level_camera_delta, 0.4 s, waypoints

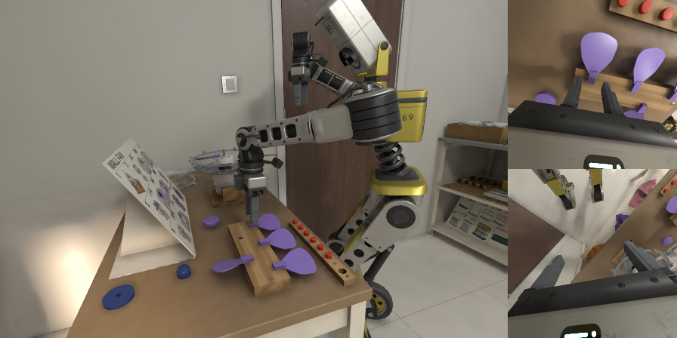R 178 29 976, 0 100 0, -39 0 -92, 110. L -25 308 623, -5 100 -2, 29 0 -96, 35. Base. Camera 371, -2 28 96, 100 6 0

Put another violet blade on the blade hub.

R501500500 L500524502500501500500 B500500500
